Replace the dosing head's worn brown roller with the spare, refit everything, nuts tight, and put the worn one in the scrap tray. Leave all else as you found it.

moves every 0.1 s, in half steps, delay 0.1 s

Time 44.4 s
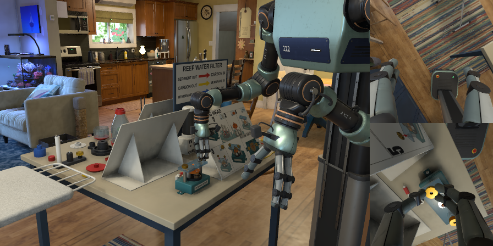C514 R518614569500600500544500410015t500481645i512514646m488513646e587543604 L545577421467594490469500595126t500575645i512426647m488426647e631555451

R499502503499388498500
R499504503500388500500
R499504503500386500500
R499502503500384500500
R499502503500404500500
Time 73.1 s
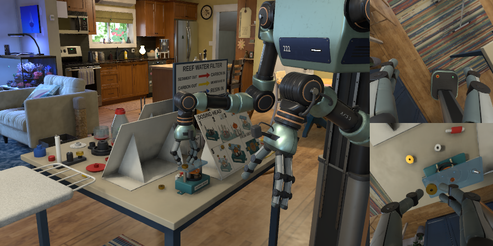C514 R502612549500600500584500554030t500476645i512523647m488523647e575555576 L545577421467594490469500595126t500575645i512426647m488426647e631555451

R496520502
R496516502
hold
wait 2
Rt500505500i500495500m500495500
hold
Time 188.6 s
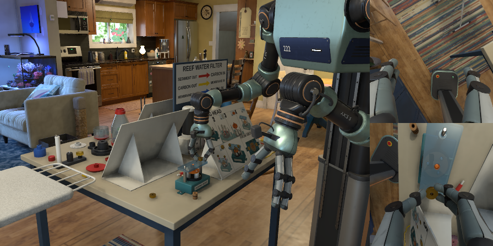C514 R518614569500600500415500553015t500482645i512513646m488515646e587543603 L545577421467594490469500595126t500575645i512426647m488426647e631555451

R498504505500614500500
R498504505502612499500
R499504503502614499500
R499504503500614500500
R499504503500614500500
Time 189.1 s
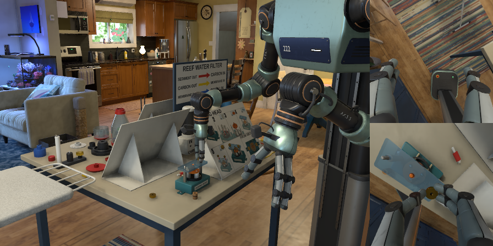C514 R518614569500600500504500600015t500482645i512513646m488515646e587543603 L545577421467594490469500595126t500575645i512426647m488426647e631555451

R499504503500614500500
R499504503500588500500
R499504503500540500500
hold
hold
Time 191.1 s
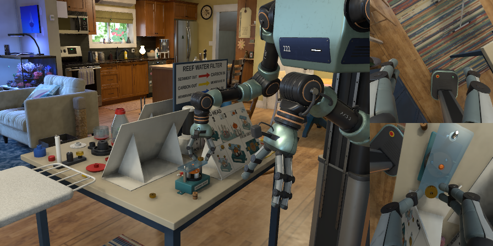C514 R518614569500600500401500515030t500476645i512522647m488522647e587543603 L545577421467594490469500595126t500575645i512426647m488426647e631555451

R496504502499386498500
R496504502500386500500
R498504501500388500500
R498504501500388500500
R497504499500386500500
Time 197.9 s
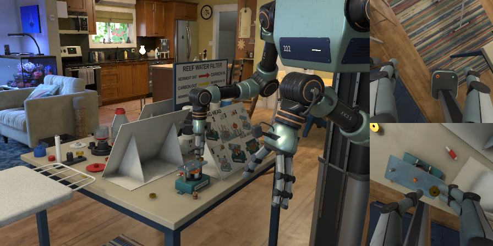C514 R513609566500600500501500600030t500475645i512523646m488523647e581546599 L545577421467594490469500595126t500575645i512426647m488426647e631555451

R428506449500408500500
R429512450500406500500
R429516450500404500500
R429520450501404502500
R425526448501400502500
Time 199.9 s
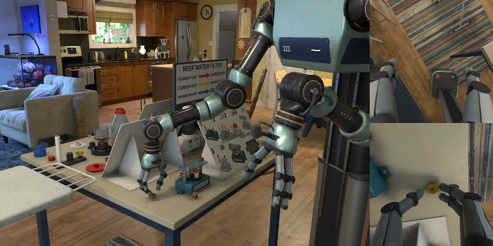C514 R472634535500600500425500434030t500476645i512523646m488523647e542547554 L545577421467594490469500595126t500575645i512426647m488426647e631555451

R495518498
R493522499
R494524501
R496522502
R496516500
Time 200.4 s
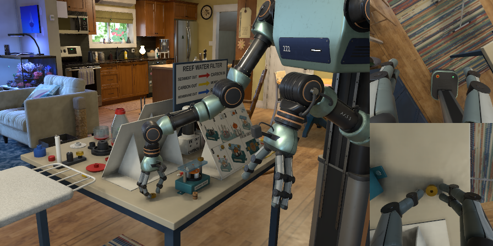C514 R472637535500600500425500434030t500476645i512523646m488523647e539546553 L545577421467594490469500595126t500575645i512426647m488426647e631555451

hold
hold
hold
Rt500504500i500496500m500495500
hold
Rt500504500m500495500
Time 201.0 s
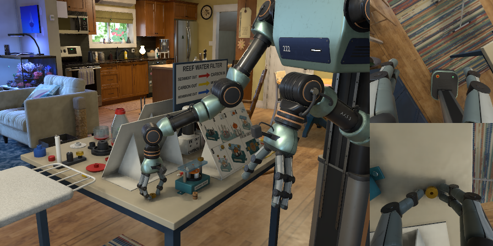C514 R472638535500600500425500434026t500478645i512521646m488521647e539546552 L545577421467594490469500595126t500575645i512426647m488426647e631555451

Rt500504501i500496501m500495500
Rt500504500m500495500
Rt500502500i500496500m500495500
Rt500499500i500494500m500500499
Rt500501499i500499499m500498499
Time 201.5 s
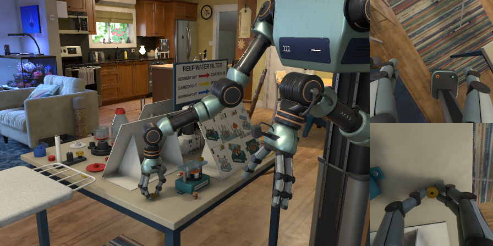C514 R472638535500600500425500434019t500481646i512517647m488516647e539546552 L545577421467594490469500595126t500575645i512426647m488426647e631555451

Rt500508497i500496498m500494498
Rt500513495i500494497m500491497
R496502500i500493497m500491497
R496492500i500493498
R496484502500488500500m500491497
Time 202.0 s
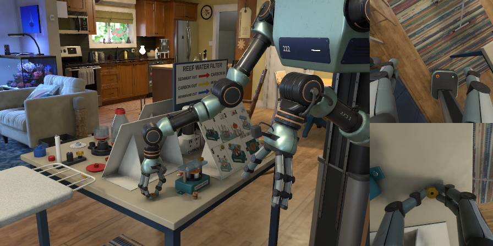C514 R472638535500600500425500434016t500483645i512515646m488516647e539546552 L545577421467594490469500595126t500575645i512426647m488426647e631555451

R499478503500468500500
R507470505499444498500
R516460510499420498500
R526454516500404500500t500511496i500492497m500490497
R535454521500394500500t500513495i500491496m500489496
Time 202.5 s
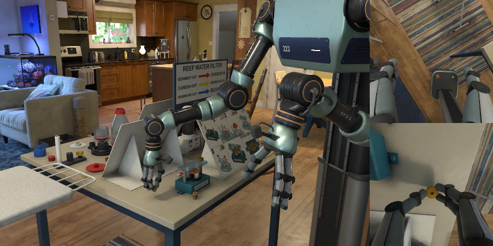C514 R474629536500600500456500410016t500483645i512515646m488516647e546549556 L545577421467594490469500595126t500575645i512426647m488426647e631555451

R540456523500392500500t500514495i500490496m500488496
R545458523499388498500t500515494i500490496m500487495
R545462524499388498500
R546466526502388499500
R547470524502392499500
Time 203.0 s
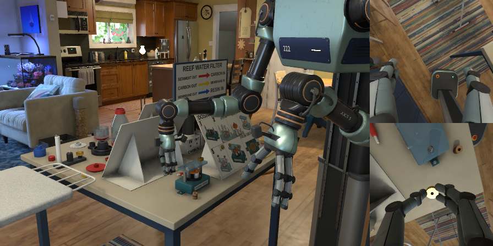C514 R487615542500600500563500422015t500483645i512515646m488515647e563555567 L545577421467594490469500595126t500575645i512426647m488426647e631555451

R545474523500400500500
R540482523499412498500
R535490521499426498500
R528498515500442500500
R519506511500456500500
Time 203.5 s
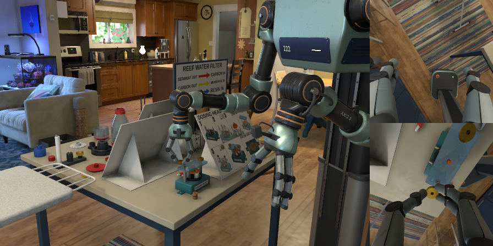C514 R498609548500600499599500489015t500483645i512515646m488515647e571555575 L545577421467594490469500595126t500575645i512426647m488426647e631555451

R508512507501470497500t500512496i500492498m500489496
R502512504501484497500t500510497i500494498m500490497
R498508501500492500500
hold
hold
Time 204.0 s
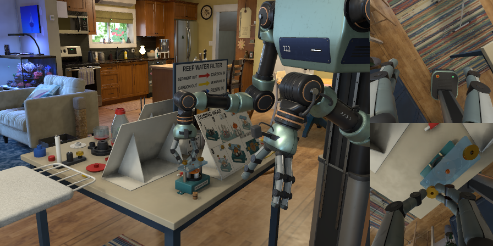C514 R502610549500600500599500515016t500483645i512515646m488516647e574555577 L545577421467594490469500595126t500575645i512426647m488426647e631555451

R496508502
R495510503
R494512501
R496512500
R498512501
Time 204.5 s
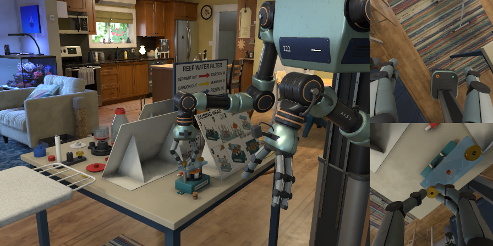C514 R501611549500600500599500515016t500483645i512515646m488515647e574555576 L545577421467594490469500595126t500575645i512426647m488426647e631555451

R496512502
R496512502
R496510502i500493498m500490496
hold
Rt500511495i500492497m500489495
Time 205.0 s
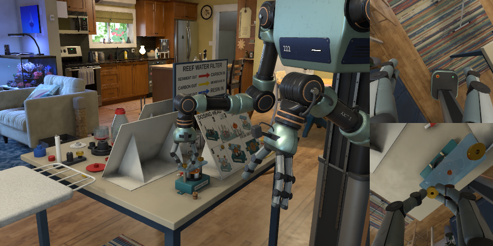C514 R502613549500600500599500515015t500483645i512515646m488516647e574555576 L545577421467594490469500595126t500575645i512426647m488426647e631555451

Rt500513494i500490496m500488495
Rt500514494i500489496m500486495
R496506502500508500500t500510497i500493498m500490497
R497506504500548500500t500510496m500489496
R497504504500590500500t500512495i500491497m500487495
R497506504500608500500t500514494i500490496m500486495
R497506504500614500500
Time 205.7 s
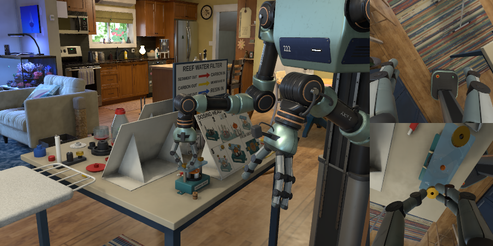C514 R502613549500600500592500460015t500484645i512515646m488516646e575555576 L545577421467594490469500595126t500575645i512426647m488426647e631555451

R497504504500612500500
R497504504500612500500
R497504504499612498500
R497504504499614498500
R496504502500612500500
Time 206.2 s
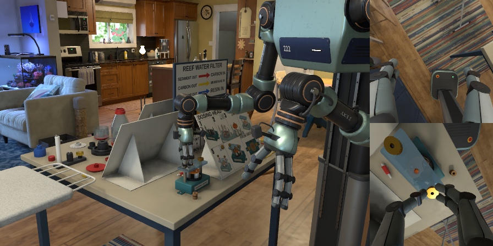C514 R502613549500600500520500402015t500484645i512515646m488516647e575555577 L545577421467594490469500595126t500575645i512426647m488426647e631555451

R498504501500612500500
R498504501500612500500
R496504502500614500500
R496504502500612500500
R496504502500614500500
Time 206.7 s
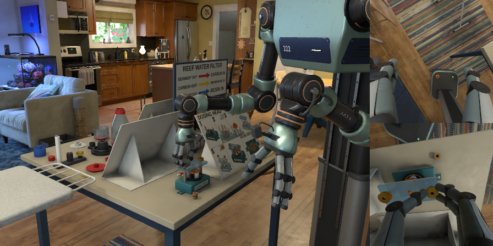C514 R502613549500600500423500436015t500484645i512515646m488516646e575555576 L545577421467594490469500595126t500575645i512426647m488426647e631555451

R496504502499612498500
R496504502499614498500
R496504502500610500500
R496504502500612500500
R496504502500614500500
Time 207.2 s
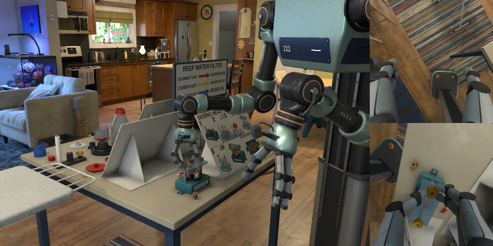C514 R502613549500600500407500536015t500483645i512515646m488515646e575555576 L545577421467594490469500595126t500575645i512426647m488426647e631555451

R496504502499612498500
R495504503499614498500
R495504503500614500500
R495504503500614500500
R496504502499614498500
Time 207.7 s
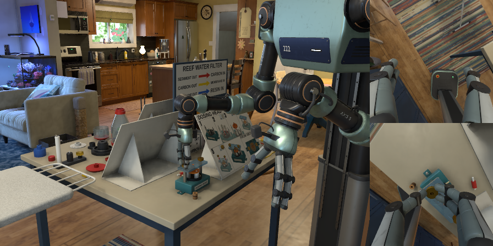C514 R502613549500600500487500599015t500483645i512514646m488515646e575555576 L545577421467594490469500595126t500575645i512426647m488426647e631555451

R495504503499612498500
R495504503500612500500
R495504503500610500500
R496504502500578500500
R496504502500536500500
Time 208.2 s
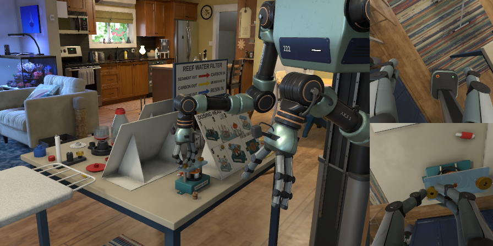C514 R502613549500600500580500559015t500483645i512514646m488515646e575555576 L545577421467594490469500595126t500575645i512426647m488426647e631555451

Rt500512495i500494498m500489496
Rt500510497i500495499m500490497
Rt500509497m500491497
R496504502500496500500t500504499i500498500m500496499
R496504502500492500500t500500499i500500499m500500499
R496504502500460500500t500498500i500501500m500501500
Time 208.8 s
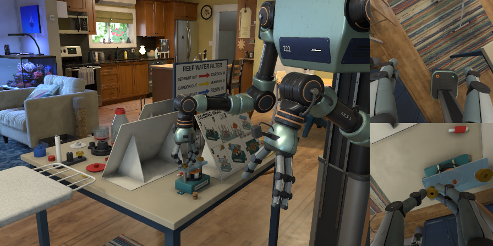C514 R502613549500600500582501557016t500482645i512515647m488516647e575555576 L545577421467594490469500595126t500575645i512426647m488426647e631555451

R496504502500418500500t500497500i500502500m500503500
R496504502500396500500t500496500i500503500m500504500
R496504502500392500500t500496500i500505500m500506500
R498504501500388500500i500505500m500504500
R498504501500388500500
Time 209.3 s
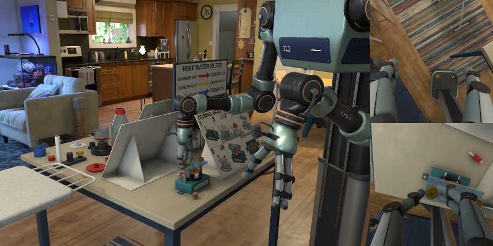C514 R501613549500600500524500597025t500478645i512519646m488520647e575555576 L545577421467594490469500595126t500575645i512426647m488426647e631555451

R498504501500390500500
R498504501500388500500
R496504502500386500500
R496506502500388500500
R496504502500390500500
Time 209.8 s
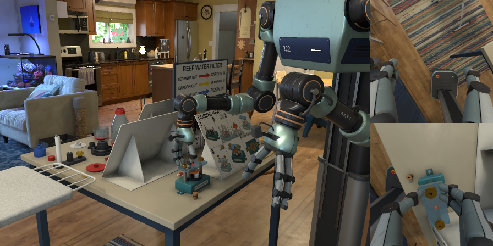C514 R502613549500600500427500568029t500476646i512522647m488522647e575555576 L545577421467594490469500595126t500575645i512426647m488426647e631555451

R498504501500390500500
R498504501500386500500
R498504501500388500500
R496504502500388500500
R496504502500390500500
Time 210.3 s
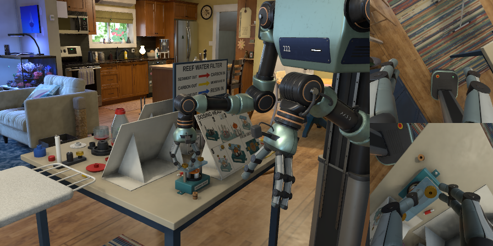C514 R502613549500600500404500470029t500476646i512522647m488522647e575555576 L545577421467594490469500595126t500575645i512426647m488426647e631555451

R496504502500388500500
R498504501500390500500
R499504503500388500500
R499504503500390500500
R496504502500390500500
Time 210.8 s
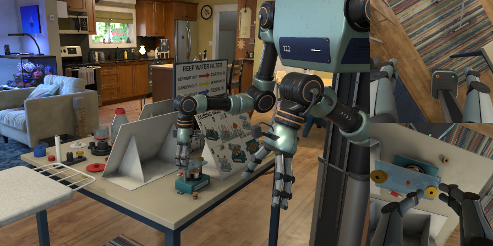C514 R502613549500600500488500401029t500476646i512522647m488522647e575555576 L545577421467594490469500595126t500575645i512426647m488426647e631555451

R496504502500388500500
R498504501500390500500
R498504501500390500500
R498504501500390500500
R496504502500414500500
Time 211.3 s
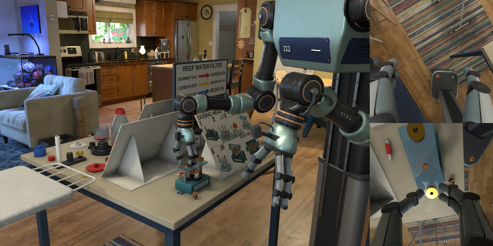C514 R502613549500600500580500440029t500476646i512522647m488522647e575555576 L545577421467594490469500595126t500575645i512426647m488426647e631555451

R496504502500456500500
hold
hold
Rt500504500i500496500m500495500
Rt500505500i500495500m500494500
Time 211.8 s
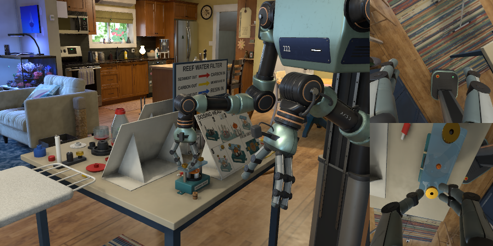C514 R502613549500600500594500466029t500476646i512522647m488522647e575555576 L545577421467594490469500595126t500575645i512426647m488426647e631555451

Rt500505500i500495500
Rt500505500i500495500m500494500
Rt500501500i500495500m500494500
Ri500495500m500499500
Rt500504499i500498500m500497499
Rt500510497i500495498m500493497
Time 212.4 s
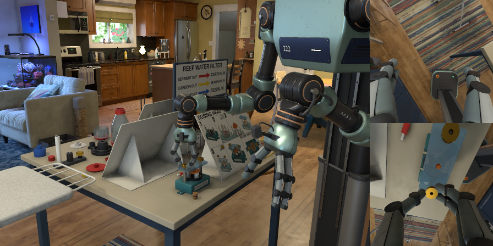C514 R502613549500600500594500466018t500480646i512515647m488516647e575555576 L545577421467594490469500595126t500575645i512426647m488426647e631555451

Rt500515494i500492496m500489495
Rt500512496i500493497m500491497
R498504501500508500500t500512496i500493497m500490497
R498504501500546500500
R498504501500588500500
R498504501500608500500
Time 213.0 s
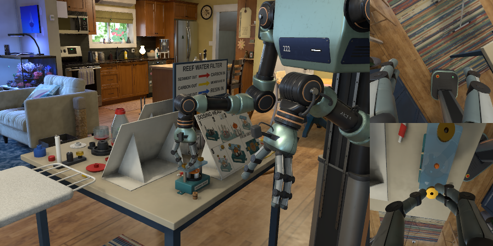C514 R502613549500600500588500452016t500483646i512514646m488515647e575555576 L545577421467594490469500595126t500575645i512426647m488426647e631555451

R496504500500614500500t500513495i500492497m500489496
R496504500499614498500t500515494i500490496m500488495
R496504500499614498500t500516493i500489496m500487495
R496504500500614500500
R496504500500614500500
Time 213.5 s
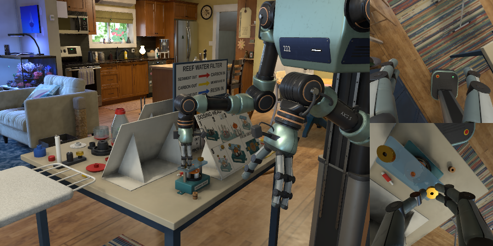C514 R502614549500600500502500400015t500483646i512514646m488515647e575555576 L545577421467594490469500595126t500575645i512426647m488426647e631555451

R495504503500616500500
R495504503500614500500
R495504503500610500500
R495504503500612500500
R495504503500612500500
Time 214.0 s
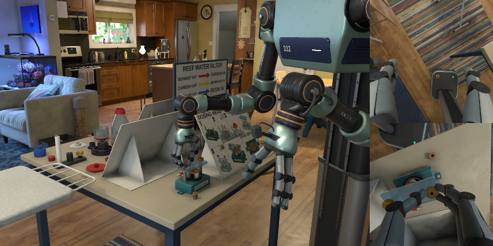C514 R502614549500600500413500451015t500483645i512514646m488515647e575555576 L545577421467594490469500595126t500575645i512426647m488426647e631555451

R495504503500614500500
R496504504500612500500
R496504504500612500500
R496504504500614500500
R496504504500612500500
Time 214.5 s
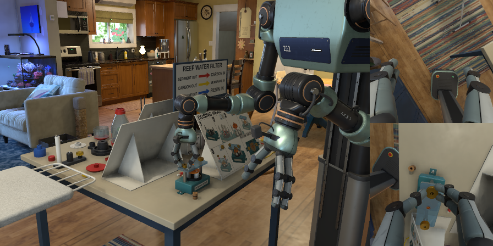C514 R502614549500600500415500552015t500483645i512514646m488515647e575555576 L545577421467594490469500595126t500575645i512426647m488426647e631555451

R496504506499614498500
R496504506499614498500
R498504505502612499500
R498504505502612499500
R498504505500612500500
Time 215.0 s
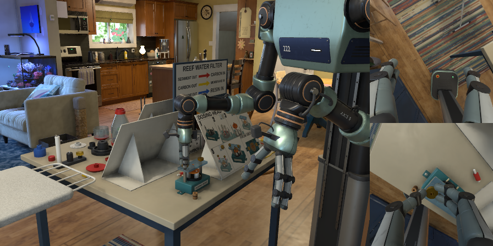C514 R502614549500600499505501600015t500483645i512514646m488515647e575555576 L545577421467594490469500595126t500575645i512426647m488426647e631555451

R499504503499612498500
R499504503499612498500
R499504503502574499500
R499504503502528499500
hold
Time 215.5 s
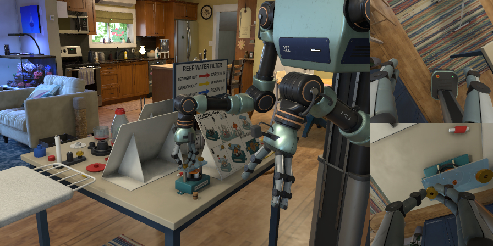C514 R502614549500600500584500555015t500483645i512514646m488515647e575555576 L545577421467594490469500595126t500575645i512426647m488426647e631555451

hold
R499504503500496500500t500514495i500492497m500489496
R499504503500484500500t500506498i500497499m500495499
R499504503500446500500t500499500i500501500m500501500
R499504503500408500500t500498500i500502500m500502500
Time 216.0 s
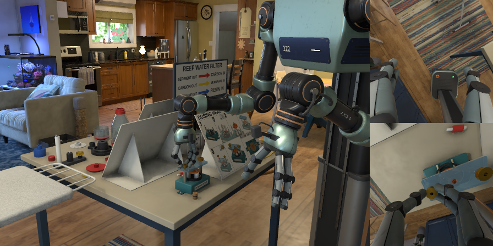C514 R502614549500600500580500561016t500482646i512514646m488515647e575555576 L545577421467594490469500595126t500575645i512426647m488426647e631555451

R498504501500392500500t500498500i500503500m500504500
R498504501500388500500t500497500i500504500m500505500
R496504502500386500500t500496499i500506500m500506500
R496504502500388500500t500496499i500505500
R496504502500390500500t500498499i500504500
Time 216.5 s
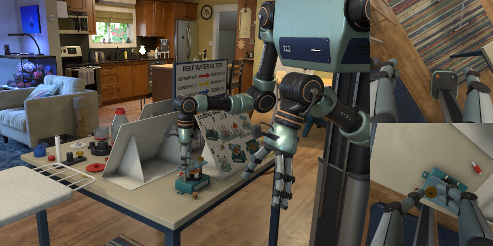C514 R502614549500600500490500599027t500477646i512519646m488521647e575555576 L545577421467594490469500595126t500575645i512426647m488426647e631555451

R496504502500388500500t500501500
R496504502500390500500t500501500
R498504501500386500500
R498504501500386500500
R496504502500388500500
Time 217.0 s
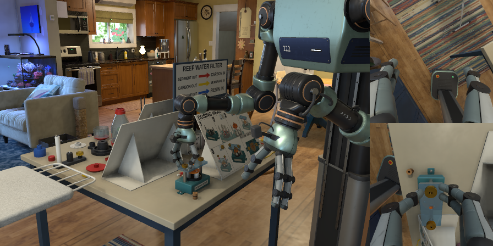C514 R502614549500600500413500549030t500476645i512522646m488523647e575555576 L545577421467594490469500595126t500575645i512426647m488426647e631555451

R496504500500390500500
R496504500500386500500
R498504501500388500500
R498504501500386500500
R496504502502388499500
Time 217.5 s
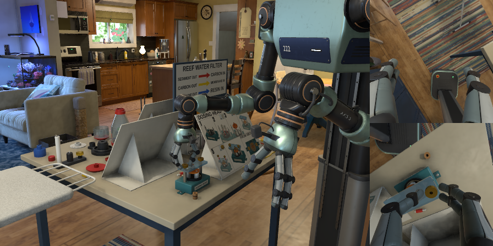C514 R502614549500600500415499448030t500476645i512522646m488523647e575555576 L545577421467594490469500595126t500575645i512426647m488426647e631555451

R496504502502386499500
R498504501500390500500
R498504501500388500500
R496504502500386500500
R496504502499388498500
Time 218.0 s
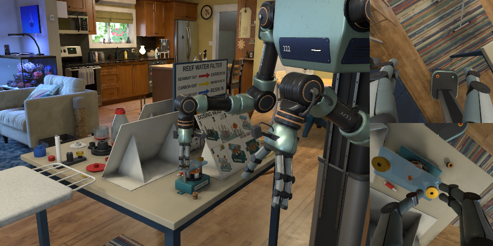C514 R502614549500600500504500400030t500476645i512522646m488523647e575555576 L545577421467594490469500595126t500575645i512426647m488426647e631555451

R496504502500388500500
R496504502500386500500
R498504501500388500500
R498504501500426500500
R498504501500472500500
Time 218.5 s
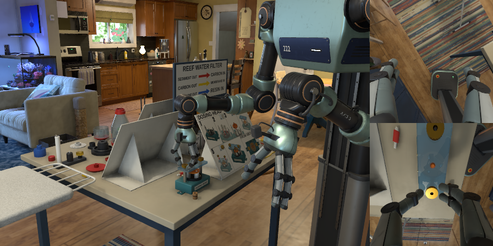C514 R502614549500600500592500460030t500476645i512522646m488523647e575555576 L545577421467594490469500595126t500575645i512426647m488426647e631555451

hold
R496504502
Rt500502500i500498500m500497499
Rt500504500i500495500m500494499
Rt500504500m500494500
Rt500504500i500495500
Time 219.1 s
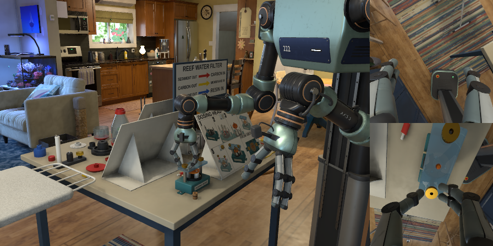C514 R502614549500600500594500466026t500478645i512521646m488521646e575555576 L545577421467594490469500595126t500575645i512426647m488426647e631555451

Rt500504500i500495500m500496500
Rt500499500i500495500m500495500
Rt500499500i500495500m500499500
Rt500502499i500499499m500498499
Rt500509497i500496498m500495497
Rt500513496i500493497m500491497
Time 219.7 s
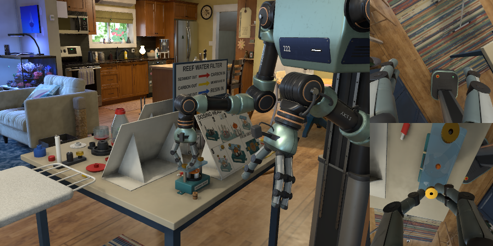C514 R502614549500600500594500465019t500480645i512515647m488516647e575555576 L545577421467594490469500595126t500575645i512426647m488426647e631555451

R496504502500502500500t500511496
R498504501500538500500i500492497m500491497
R498504501500584500500
R498504501500606500500t500510496
R496504502499612498500t500511496i500491497m500490497
